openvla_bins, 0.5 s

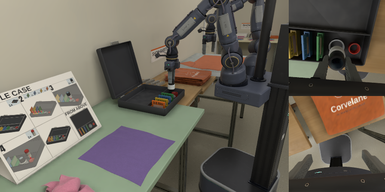R 467 -324 1552, 4 93 37, 72 -28 63, 110. L 160 -93 1261, 3 93 37, 47 -34 81, 34. Base. Camera 514, -4 -93 -37

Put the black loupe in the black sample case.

128 128 128 128 128 128 255 129 150 137 128 128 128 1 128 128 128
